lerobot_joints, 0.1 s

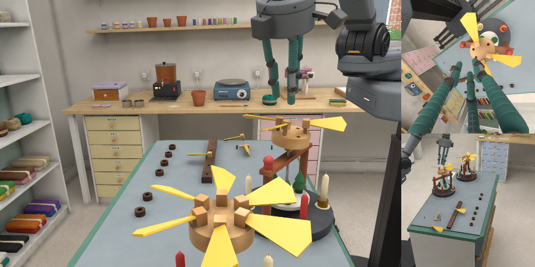R joints -36 -14 32 74 -45 116 2, 410 313 1121, -13 -34 -93, -20 93 -31, 31. Torso joints 822. Base. Camera 526 959 1256, 11 -94 -33, -99 -10 -4
{"j1.pos": -36.4, "j2.pos": -14.2, "j3.pos": 31.6, "j4.pos": 74.1, "j5.pos": -45.4, "j6.pos": 116.1, "j7.pos": 2.2, "grip.pos": 24, "t1.pos": 822.1, "forward.pos": 0.0, "left.pos": 0.0, "turn_left.pos": 0.0}

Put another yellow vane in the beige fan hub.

{"j1.pos": -31.4, "j2.pos": -14.0, "j3.pos": 27.1, "j4.pos": 84.9, "j5.pos": -38.7, "j6.pos": 102.0, "j7.pos": 10.9, "grip.pos": 24, "t1.pos": 822.1, "forward.pos": 0.0, "left.pos": 0.2, "turn_left.pos": 0.0}
